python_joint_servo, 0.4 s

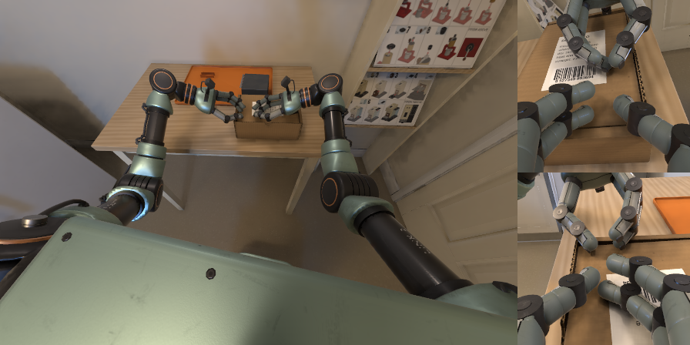R joints 51 -16 54 59 -95 14, 602 121 102, -14 92 -37, 99 16 2, 1, tips 0 -12 145, 12 10 146, -12 2 143. L joints 32 25 89 84 -91 18, 593 186 100, 25 -86 -44, -96 -15 -25, 15, tips 0 17 145, 12 -15 147, -12 -16 146. Torso joints 531. Base. Head 12 58. Camera 116 14 498, 52 11 -85, 21 -98 0
right.servo_j([0.895, -0.273, 0.936, 1.029, -1.657, 0.240])
right.gripper.move(0.001)
right.move_thumb(0.000, -0.012, 0.145)
right.move_index(0.012, 0.010, 0.146)
right.move_middle(-0.012, 0.002, 0.143)
left.servo_j([0.552, 0.430, 1.545, 1.467, -1.584, 0.311])
left.gripper.move(0.015)
left.move_thumb(0.000, 0.017, 0.145)
left.move_index(0.012, -0.015, 0.147)
left.move_middle(-0.012, -0.016, 0.146)
torso.move(0.531)
base.move(0.000, 0.000, 0.000)
head.move(0.210, 1.012)

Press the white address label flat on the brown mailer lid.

right.servo_j([0.903, -0.290, 0.899, 1.021, -1.631, 0.224])
right.gripper.move(0.008)
right.move_index(0.012, 0.011, 0.147)
right.move_middle(-0.012, 0.017, 0.149)
left.servo_j([0.555, 0.416, 1.516, 1.444, -1.600, 0.305])
left.move_index(0.012, -0.016, 0.147)
left.move_middle(-0.012, -0.015, 0.147)
torso.move(0.530)
